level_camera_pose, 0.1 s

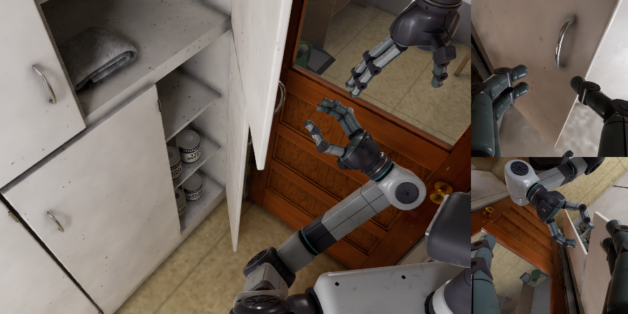R 288 437 490, 1 100 2, -99 1 -11, 126, tips 0 -75 146, 12 74 147, -12 74 147. L 200 600 559, -77 -35 54, -57 0 -82, 50, tips 0 34 145, 12 -33 147, -12 -33 147. Camera 1946, 3 80 60, 100 -4 0
R572609372501600502401501489126t500500500i500500500m500500500 L550650390423465554443500418050t500500500i500500500m500500500

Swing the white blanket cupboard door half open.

done
